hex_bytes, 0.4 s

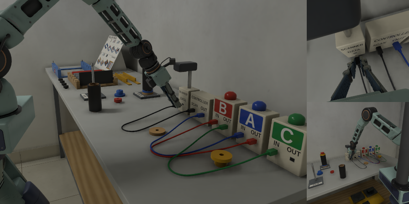R 96 339 1114, 51 82 24, 44 -1 -90, 16. Base. Camera 1244, 0 29 96, 100 0 0

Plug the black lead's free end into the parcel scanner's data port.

8337D380981D8427FCFF6800800800
